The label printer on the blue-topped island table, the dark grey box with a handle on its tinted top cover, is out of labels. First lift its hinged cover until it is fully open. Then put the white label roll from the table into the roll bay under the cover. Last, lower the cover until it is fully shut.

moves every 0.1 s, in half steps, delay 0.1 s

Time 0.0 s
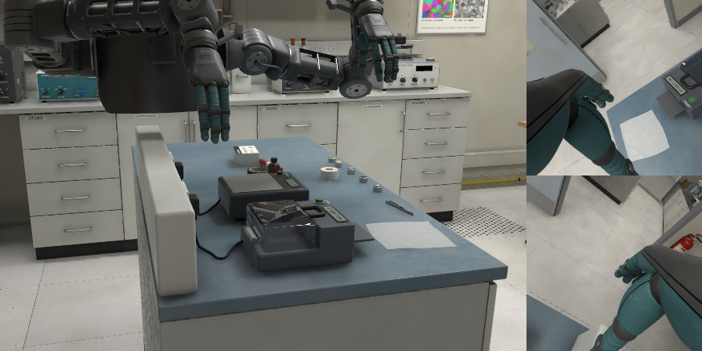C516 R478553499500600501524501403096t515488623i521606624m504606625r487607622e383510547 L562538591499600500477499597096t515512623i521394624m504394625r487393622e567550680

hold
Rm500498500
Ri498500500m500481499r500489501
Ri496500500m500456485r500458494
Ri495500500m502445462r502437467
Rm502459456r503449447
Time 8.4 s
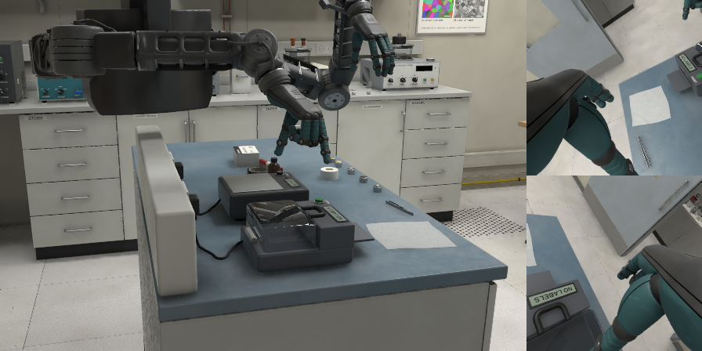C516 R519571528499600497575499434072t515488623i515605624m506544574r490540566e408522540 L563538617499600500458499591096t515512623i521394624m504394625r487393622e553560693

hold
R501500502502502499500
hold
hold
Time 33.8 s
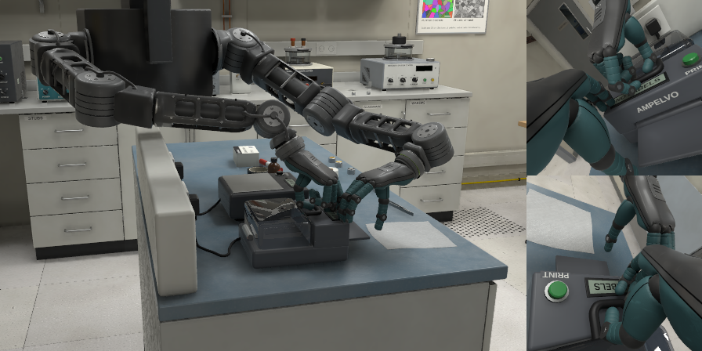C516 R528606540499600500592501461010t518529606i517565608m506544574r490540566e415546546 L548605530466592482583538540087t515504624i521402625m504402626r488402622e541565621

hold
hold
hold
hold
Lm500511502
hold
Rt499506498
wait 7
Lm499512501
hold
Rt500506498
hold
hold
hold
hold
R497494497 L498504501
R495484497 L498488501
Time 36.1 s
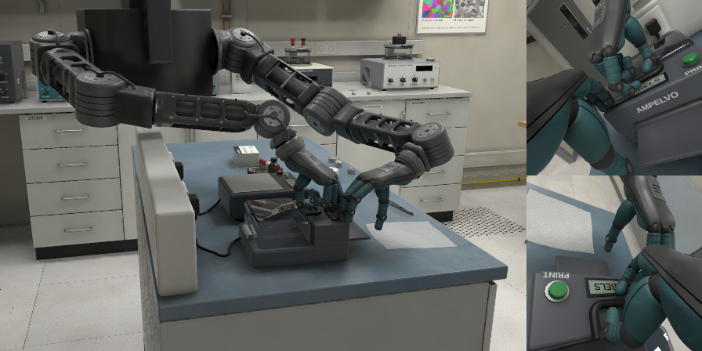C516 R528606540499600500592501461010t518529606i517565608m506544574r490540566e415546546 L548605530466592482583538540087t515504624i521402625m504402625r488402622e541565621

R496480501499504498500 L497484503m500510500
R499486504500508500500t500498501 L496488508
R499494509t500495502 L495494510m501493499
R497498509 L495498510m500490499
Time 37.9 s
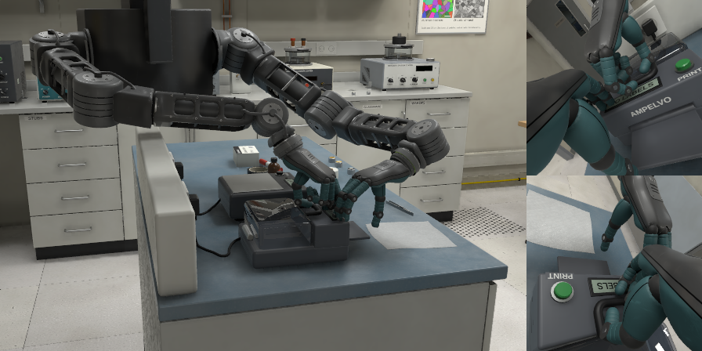C516 R528606541500600500591500458011t517529606i517565608m506544574r490540566e414546546 L547605533468593483584536541088t515504624i520402625m504400625r488402622e542568625

Li501501500m501503501
hold
Li501502501m501504502
R499510503t501505500i501495500 Lm501505502
R500516500
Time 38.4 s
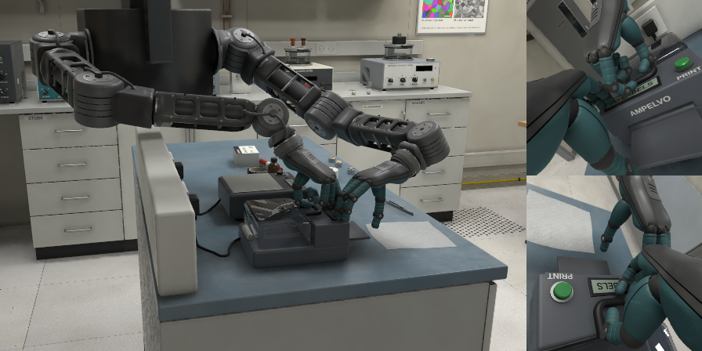C516 R528606541499600500591501458010t517529606i517565608m506544574r490540566e415546546 L547605533467593483583537541089t515504624i521401625m504400624r488402622e542569626

R500520500t501505500i501495500 Li500502501m501505502
R497522503t501499500i500495500 Li500502500m501506501
Ri500495500
Rt501500499i500499499 Li500502500m500506501
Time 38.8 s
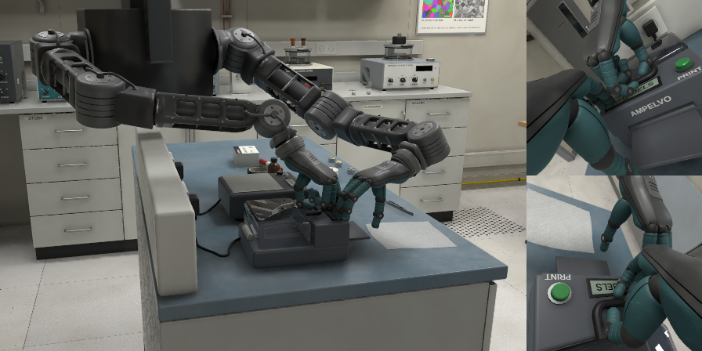C516 R528606541499600500591501458007t516529607i518559608m506544574r490540566e415547546 L547605533467593483583537541088t515504624i521402626m504401625r488402622e542569626

Rt502508496i501494496m500500499r500500499
Rt503516492i503487492m500500497r500500497 Lm500507501
R495518504t504520489i504482488 Lm500507501
R495512504i504482489m500500497r500500497 Li500502500m500507502
R496508501m500500497r500500497 Lm500508502
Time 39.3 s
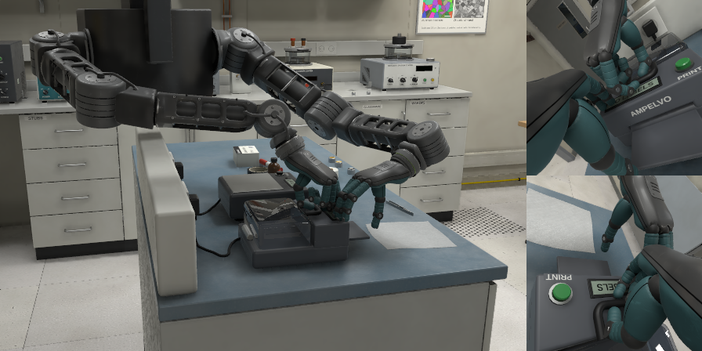C516 R528606541499600500591501459005t515531607i518558607m506544571r490540563e415547546 L547605533467593483583537541088t515504624i521402625m504401625r488402622e542569626

R498504501m500500497
R499500498m500500497r500500497
R499496498 Li500503501m501510501
R499492498t506518488m500500497r500501497 L499514504m501511501
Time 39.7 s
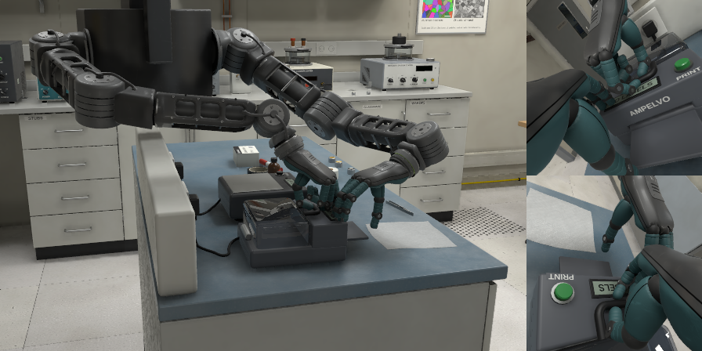C516 R528606541499600500591501459003t514532607i519557607m506544568r490540560e415547546 L546605533467593483583538541089t515504624i521402625m504399625r488402622e542569626

R499488498 Lm501512501
R501486496m500500497r500501498 Lm501513501
R501482496 Lm501514501
R498476494499500498500e493484492
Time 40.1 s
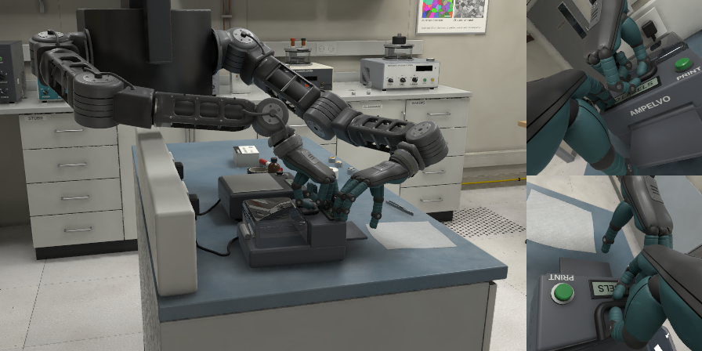C516 R527605542499600500591501459003t513532608i519556607m506544565r490541557e415547546 L546605533467593483583537541089t515504624i521402625m504399625r488402622e542569625

R494478496499498498500t507518487i503486492m500501498r500501499e488482489 Lm500514500
R488472496500490500500 Lm500514500
R483464493502480499500 Lm500515500
R478456491500472500500
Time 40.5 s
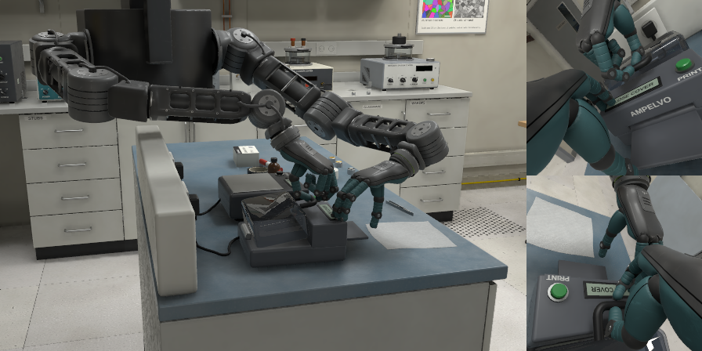C516 R526600541500600499594500465003t514532608i519556606m506545562r490542556e413544544 L546605533467593483583537541087t515504624i521403626m504401625r488402622e542569625

R469450489501466502500
R461446490501464502500t506519486i503487493r500501500 Li499501500
R452448489501464502500
R449452488501464502500 Lm500514501
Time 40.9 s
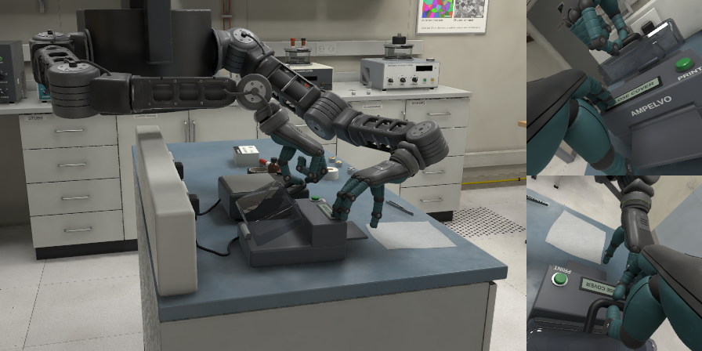C516 R519590540500600499599500489002t517532608i519555605m506545562r490543556e406541539 L546605533467593483583538540087t515504624i521403626m505402625r488402622e542569625

R449460488503462501500i502489495
R454470490503464501500
R464478493503470501500t500513493i502487494 Lm499514501
R478486497500478500500t500513493i502487494
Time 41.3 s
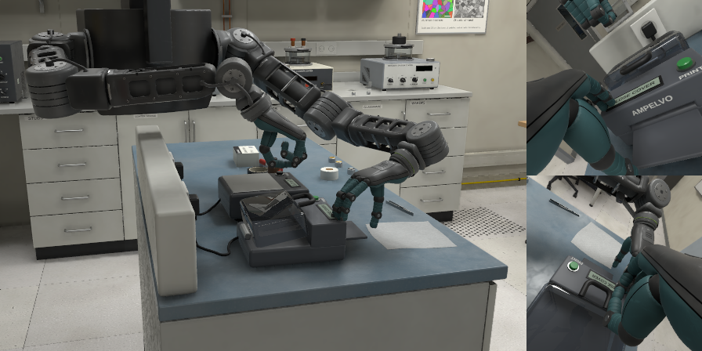C516 R510582537500600500599500515000t520540603i520551604m506545562r490543556e397540536 L546605533467593483584538540086t515504624i521403626m505403625r488402622e542569625

R489494498t498501503i499501504m500499512r500497510 Lm498514501
Rt498503502 Li500500501
Li500499500
Rt500506496i501494497m500500502r500500502
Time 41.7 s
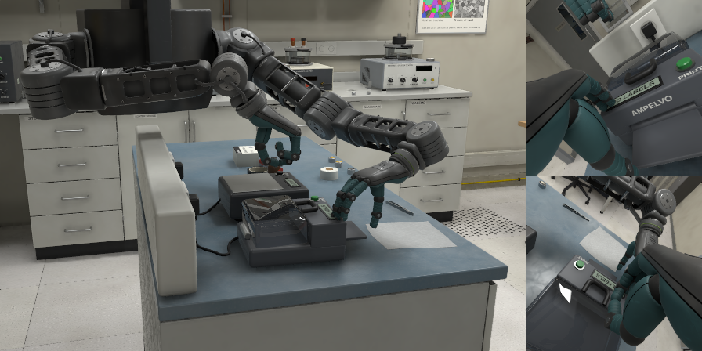C516 R508581537500600499598500522000t518540607i519552608m506543573r490540565e395540535 L546605533467593483584538540087t515504624i521403626m505402625r488402622e542569625

Rt501502498i501496498m500500497r500500497 Li500500499
L498500501500500500500m498514501
Ri500498499m500500497r500500497
Rt500502498m500500497r500501498 L501504502
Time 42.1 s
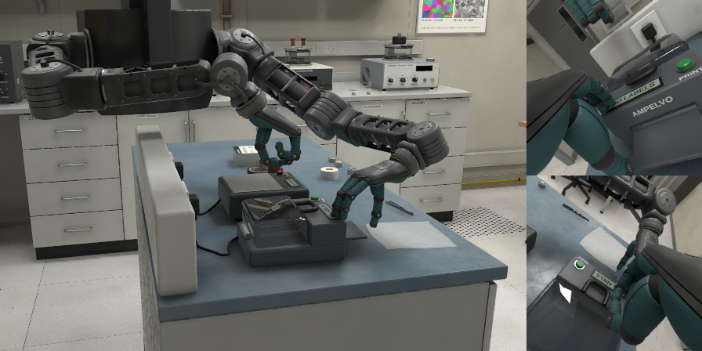C516 R508581537500600500598500521000t518540607i520551608m506544571r490540563e395540535 L546604533465592482583539539083t515504624i521403625m503409626r488402622e542569625

Rr500501498 Lm499505499
Lm500504499
R503502501t500502499i500499499 Lm500502499
R514510504t500499499i500503500m500500501r500500501 Lm500501500
R528522508t500494500i499510501m500499503r500499504 Lm500500501
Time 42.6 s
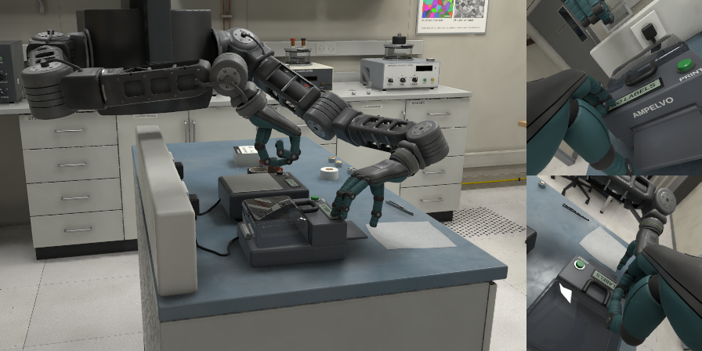C516 R508581537500600500598500521000t518539606i519551607m507544568r490541560e395540535 L546605533466592482583539539083t515504624i521403625m503409625r488402622e542569625

R542534513t500490500i498513500m500499504r500499505 Lm501499501
R553542514500502500500t500491501i498511500r500499504 Lm501498500
R559548514i499506500m500500502 Lm501497500
R557552512500502500500m500501502 Lm501497500
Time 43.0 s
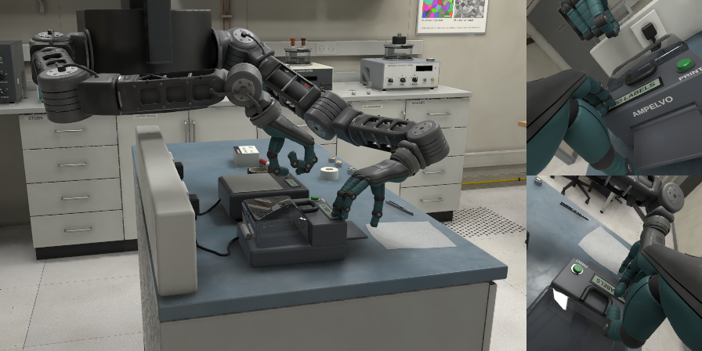C516 R516587539500600500598500521007t517531606i518563607m507543572r490540565e403543539 L546605533466592482583538540084t515504624i521403625m503408625r488402622e542569626

R546556512 Lm501497500
R532556508t500501500i500499500e531510523
R518548504i500499500e517500513 Lm500498500
R506534500e508500506 Lm500498501
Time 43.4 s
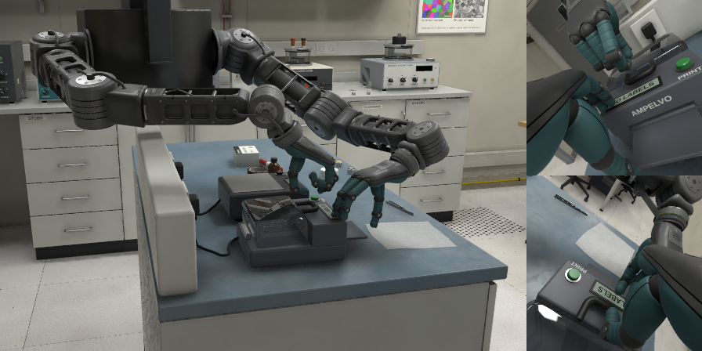C516 R526599542499600500598500520010t517529607i517565608m507543574r490540566e414547545 L546605534466593483584538540086t515504624i521403625m504403625r488402622e542569626

R502526499e501508504
R500522500e501510504
R500514500e501506502 Lm500501500
Rt500499500
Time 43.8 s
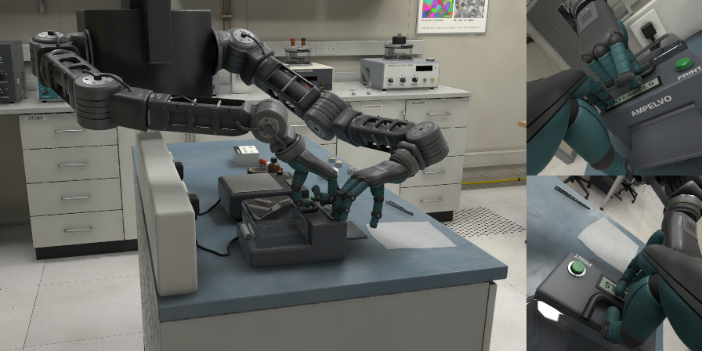C516 R527605542500600500598500520009t517530607i518565608m507543574r490540566e415548546 L546605534466593483584538540087t515504624i521403625m504401626r488402622e542569626

hold
hold
Rt500504500i501495500
Lm500502499
R496504501t500504500i501495500
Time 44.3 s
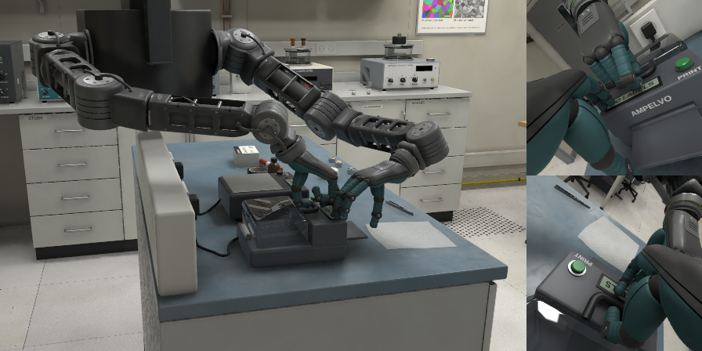C516 R527605542499600500598501520007t517531606i518562608m507543574r490540566e415547546 L546605534466593483584538540087t515504624i521403625m504401626r488402622e542569626

Rt500503500i500495500
Ri500495500 Lm499501500
Rt500502500i500495500
Rt500503500i500500499 Lm499501501
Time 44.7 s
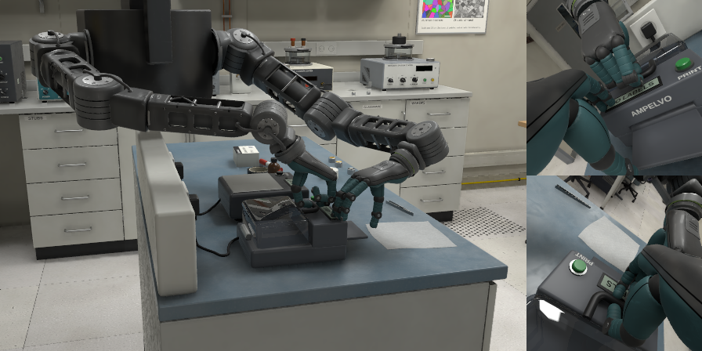C516 R527605542500600500598500520001t517534607i518556608m507543574r490540566e415547546 L546605534466593483584538540086t515504624i521403625m504403625r488402622e542569626

Rt500499499i500499499
Rt501503497i501495497m500500499r500500499 Lm500500501
Rt502507496i502491496m500500497r500500497
Rt502510495i502489494
Rm500500497r500500497 Lm501500500
R498504501t501510495i502489494m500500497r500500497
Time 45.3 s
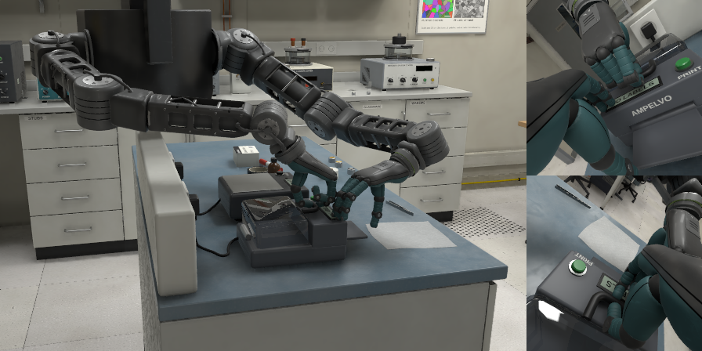C516 R527605542500600500598500520000t517535605i519556608m507544571r490540563e415548546 L546605534466593483584538540087t515504624i521403625m504402626r488402622e542569626

Rm500500497
Rm500500497r500500497
R496498499m500500497r500501497 Lm500501500
R496492499
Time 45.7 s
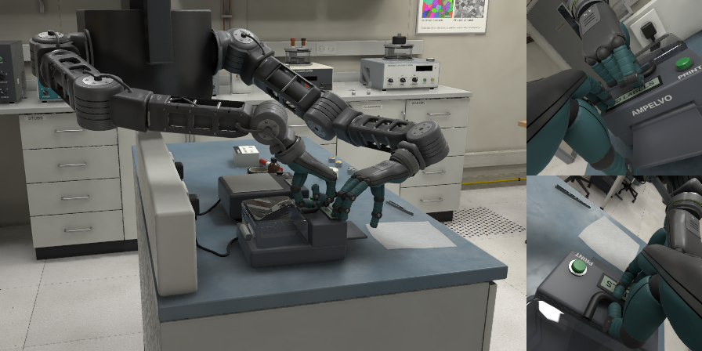C516 R527605542500600500598500520000t517535606i519555608m507544567r490540560e415548546 L546605534466593483584538540087t515504624i521403625m504402625r488402622e542569626

R491482499m500500497r500501498
R486470496
R477460495
R473452494m500501498r500501499
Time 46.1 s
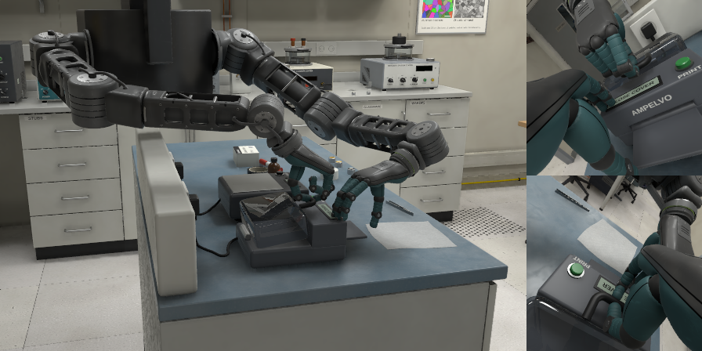C516 R525601542500600500598500520000t517535606i519555608m507544564r490541557e413546545 L546605534466593483584538540087t515504624i521403625m504402625r488402622e542569626

R466450493
R460450493
R457454491e454472475
R457460491
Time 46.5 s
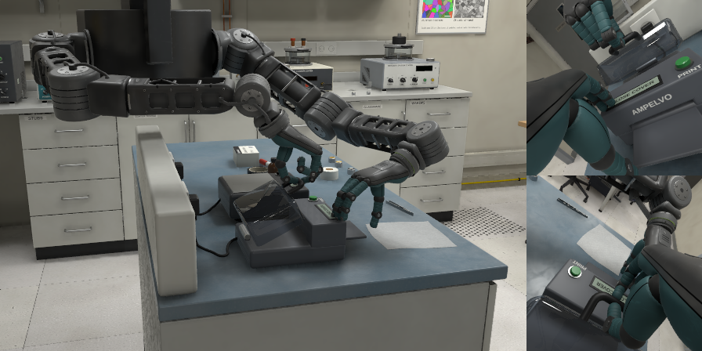C516 R518590540500600500598500520000t517535606i519555608m507545563r490542556e406542540 L546605534466593483584538540087t515504624i521403625m504402625r488402622e542569626

R460468493
R462474494
R466480494
R472484497
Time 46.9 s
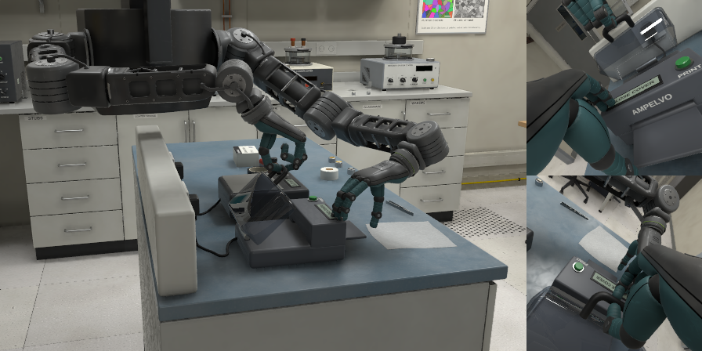C516 R509584538500600500598500520000t517534607i519555607m507545563r490542556e397538536 L546605534466593483584538540087t515504624i521403625m504402625r488402622e542569626

R483490499 Lm499502500
R494496500
hold
hold
R489496499t501506497i501495498 L503482503
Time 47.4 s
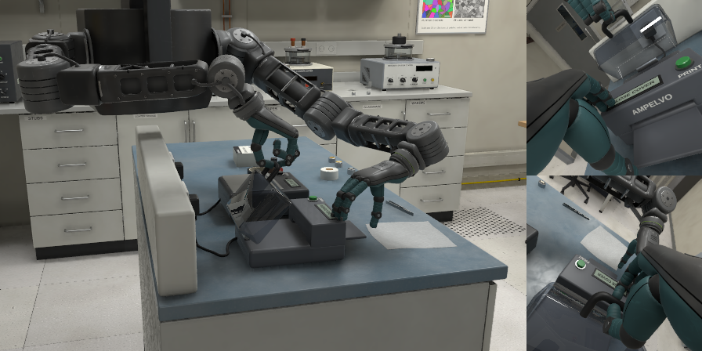C516 R506582537500600500598500520000t517534607i519555607m507545563r490542556e393537534 L546605534466593483584538540087t515504624i521403625m504403625r488402622e542569626

R475492496t500501500i500499500 L508462510m500501500
R460490493500498500500t500498500i500502500 L511438526501496497500m500499500
R446490489t500496500i499504500 L512430547501494497500
R434494486t500496499i499504500e435494488 L512436574501492497500
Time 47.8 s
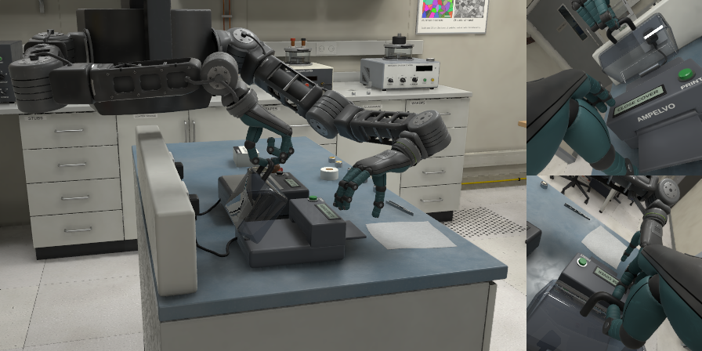C516 R502580537500600500598500521002t517533608i519555607m507545563r490542556e389537533 L548598536467593483583537541086t515504624i521403625m503404625r488402622e544568629

R429496484500498500500 L509454594503490497500
R425500483t500500499 L502474607503488497500
R425506485t500501500i500501500 L498490613503488497500
R434510486 L498500614505490496500e518492635
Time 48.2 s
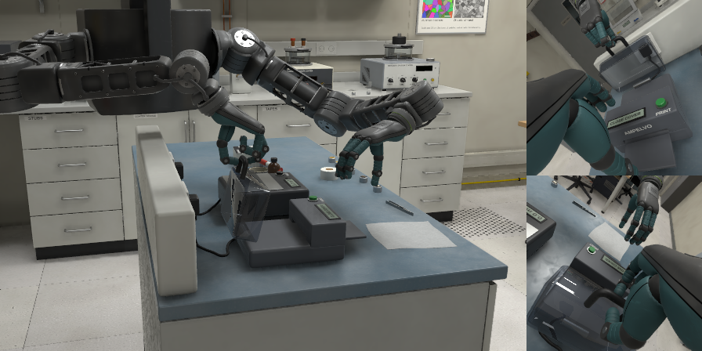C516 R488579533501600500598499522008t517529607i518559607m507545563r490542556e375537531 L550588554472594482581533548086t515504624i521403625m503403625r488402622e551572650

R445514487 L498502614504490494500e514478635
R461512490t500501500i500502500m500499504r500499503 L499500610504490494500e504472630
R473508494m500499506r500499505 L495500605503490497500e483494611
R480508496m500500507r500498506 L497502602505490496500e462520593
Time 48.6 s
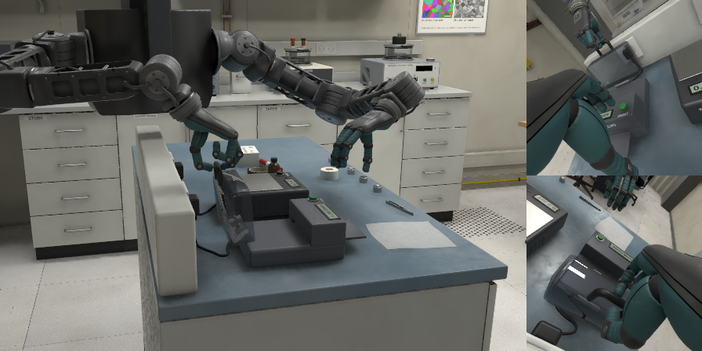C516 R476582530501600500598499522007t517530607i518560607m507544563r490542557e363539531 L550587578478596482578528555086t515504624i521403625m503403625r488402622e553568678

R482508496501500502500m499500506r500499506 L498504606505488496500e450530589
R486508496m499500505 L499504610505488496500e443528587
Rr500500503 L498504614507488496500e434530581
Ri500499500m500500502 L498504614507488496500
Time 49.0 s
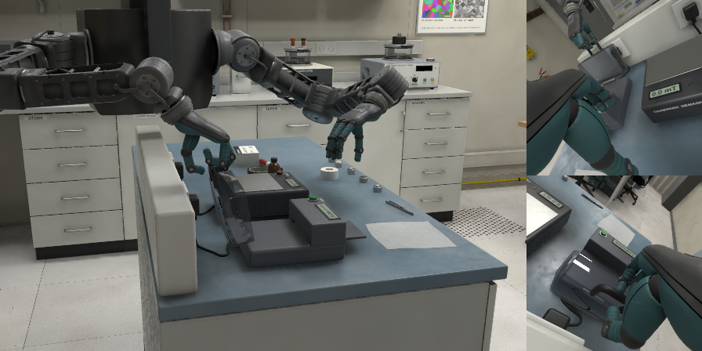C516 R472583530500600500598500522008t517531607i518563608m506544572r490540564e360539532 L549588601482597483574524562086t515504624i521403625m503403625r488402622e543573698

L498504614507486496500
L499504616507486496500
Ri500498500 L499504616508488497500e421512560
L499506616506488498500e424490570
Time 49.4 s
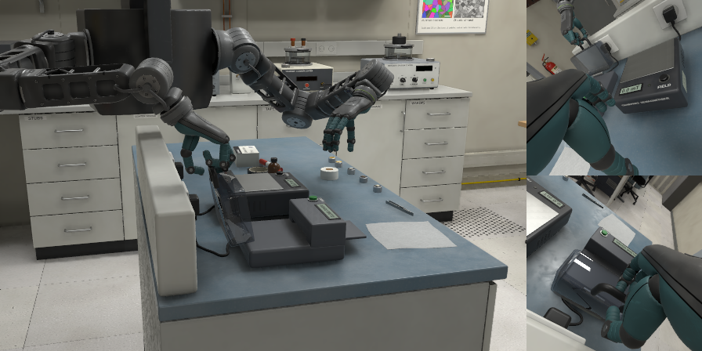C516 R472583530500600500598500522008t517531607i518564608m506543573r490540566e360539532 L549588625488598486568518571086t515504624i521403625m503403625r488402622e527579712

Ri500497500 L501504616506488498500e422488564
L499504616507488496500e421496548
Ri500497499 L498506613507488496500e421500535
L500516612506488498500
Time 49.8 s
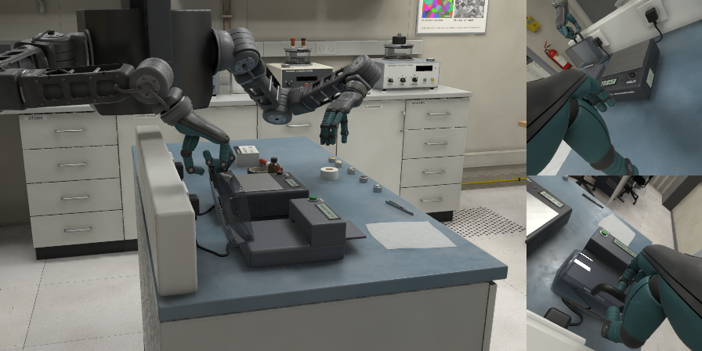C516 R472583530500600500598500522007t517531607i518563609m506543573r490540566e360539532 L549588649493599489562513577086t515504624i521403625m503403625r488402622e510578725

L499528610506488498500
Ri500497499 L499548591506490498500
L500568568506492498500
L500568538506494498500
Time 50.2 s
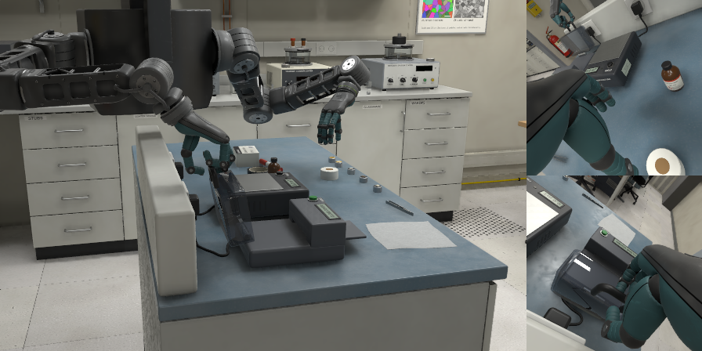C516 R472583530500600500598500522007t517531607i518563608m506543573r490540566e360539532 L549594671496600492556509583086t515504624i521403625m503403625r488402622e494579729

Ri500497498 L499554517504496499500
L499532504502498499500
Ri500496498
hold
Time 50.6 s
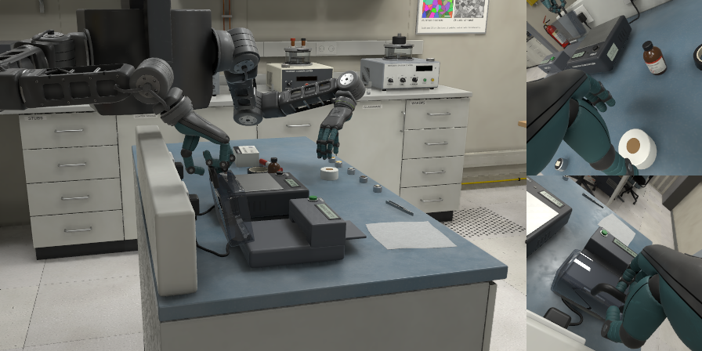C516 R472583530500600500598500522007t517531607i518563608m506543573r490540566e360539532 L549605677497600494553507585086t515504624i521403625m503403625r488402622e488580729

Rm500500501
Lt500496500i500504500m501502500r500502500
R500498500 L501514502t500494500i500506500m501505500r500505500
R502496499 L501532504t500494500i500506500r500505500
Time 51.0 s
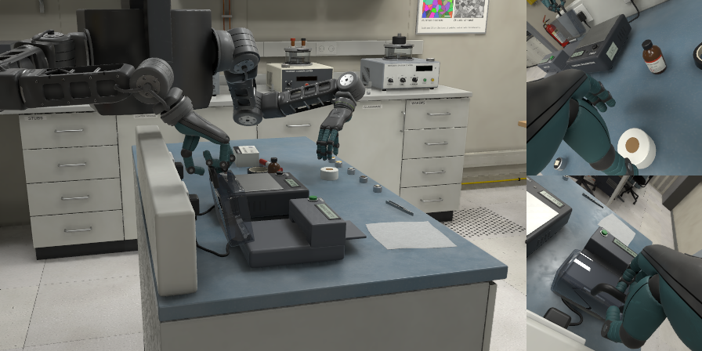C516 R472583530500600500598500522007t517531607i518563608m506543573r490540566e360539532 L549605677497600494553507585083t515502624i521405625m504404625r488403622e488580729

R504496501 L500546506t500495500i500504500m500505500r500505500
R506494500i500497498 L501554504t500494501i500504501m500501500r500504500
R506492500 L501550502t500498500i500501500m500501500r500501500
R506494500 L501538502m500502500r500501500
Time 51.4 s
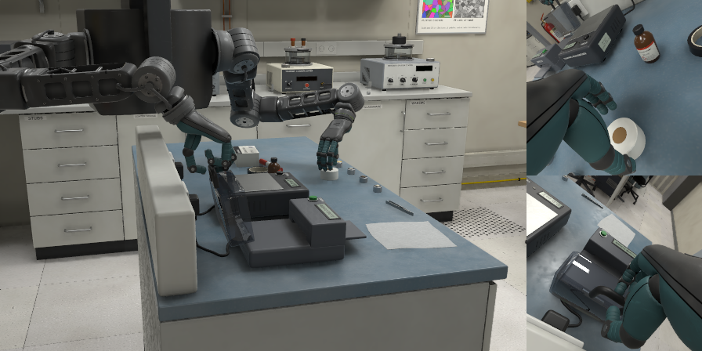C516 R473582530500600500598500522006t517531607i518561607m506543574r490540566e361539532 L549615678496600494553507585070t515495625i521411626m504409625r488409622e486582728

L501522502
Ri499502501 L500508500r500501500
hold
hold
